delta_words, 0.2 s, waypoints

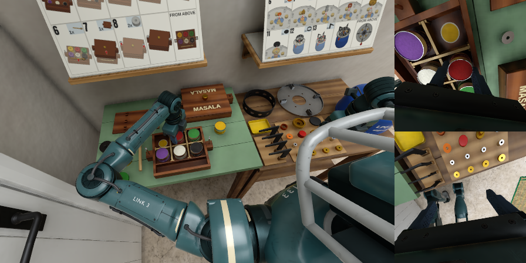R 446 532 314, 0 100 0, 100 0 6, 110. L -103 634 392, 0 100 0, 35 0 94, 49. Base. Camera 686, -3 84 54, 100 3 0

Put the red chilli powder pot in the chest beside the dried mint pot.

R right 0 L down 2 open 15 B500500500
